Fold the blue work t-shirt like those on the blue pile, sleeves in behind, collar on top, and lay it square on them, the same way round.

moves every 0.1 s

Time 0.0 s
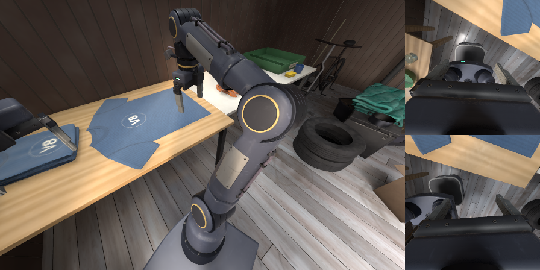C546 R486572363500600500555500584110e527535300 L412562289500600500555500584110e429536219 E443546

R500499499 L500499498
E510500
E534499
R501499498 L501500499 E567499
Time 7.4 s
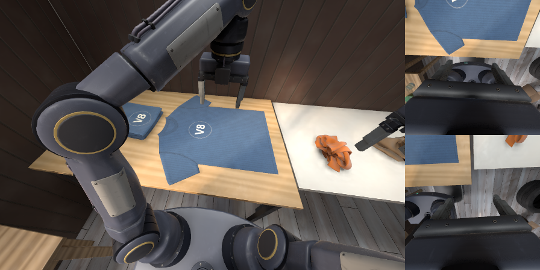C550 R610573299500600499600500491090e573534234 L508563334500600500598500479086e453534287 E508550

R493509517500490500460 L472509512500509500464
R492511519501489500500 L469511513500510500500
R492513521501489500500 L467513514500512500500
R491514522500488500500 L465515515501513500500
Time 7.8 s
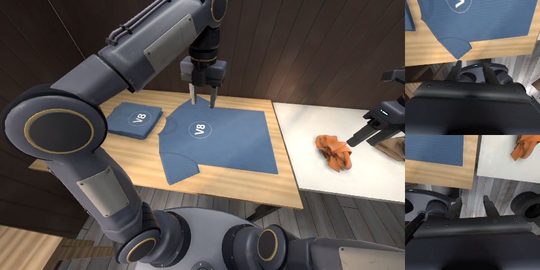C550 R607578308499600500600501507050e575534239 L495568341500600499593500464050e444534287 E508550

R491516522500486500500 L464517516501513500500
R491518523501486500500 L463519517500514500500
R491520524501485499500 L462522518500515500500
R490521524500484499500 L464523518500515500500
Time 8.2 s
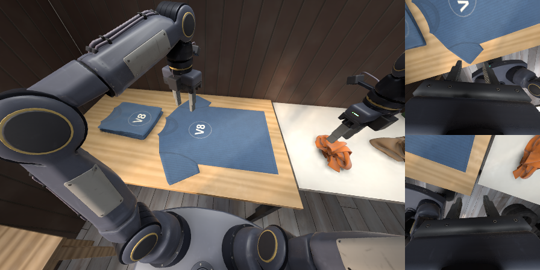C550 R604586319500600500596500529050e578535245 L479577349500600500583500444050e436534285 E508550

R491522524500484500500 L464525517500516500500
R492524524501484500500 L465528517500517500500
R491527523501483500500 L466530516501518500500
R491528521500482500500 L468530516501517500500
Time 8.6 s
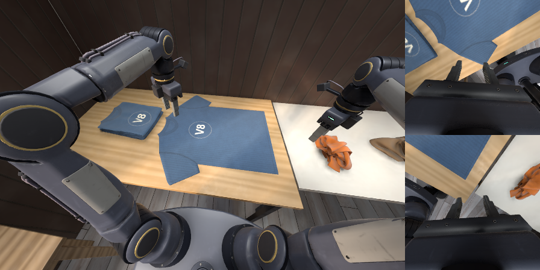C550 R600598330500600500586500552050e582537254 L464590357500600500566500425050e432535286 E508550

R492528520500482500500 L470532515500517500500
R492530520501483500500 L471535515500518500500
R493530518501483500500 L475534514501517500500
R493531516501483500500 L477535512501517500500
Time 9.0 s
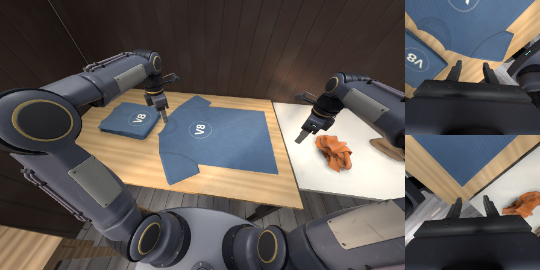C550 R597611339500600500568500573050e585540263 L452605364500600500544499410050e429537289 E508550

R494531514500484500500 L480536511501516500500
R494530513500485500500 L482536510501515500500
R495530512501485500500 L484536509500515501500
R495530510501485500500 L486534508500515501500
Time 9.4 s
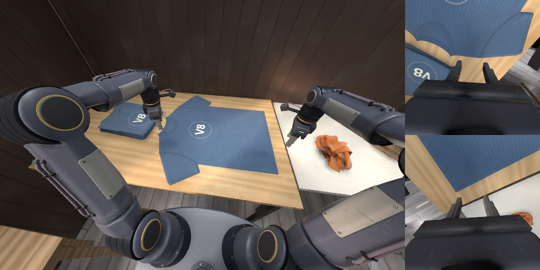C550 R595625345500600500549500587050e587543271 L443621369500600500521500402050e428540295 E508550

R496529508500486500500 L489533507500514500500
R497527507500488500500 L491532506501513500500
R497525506501489500500 L493529505501511500500
R497524505501489500500 L494528504500510500500
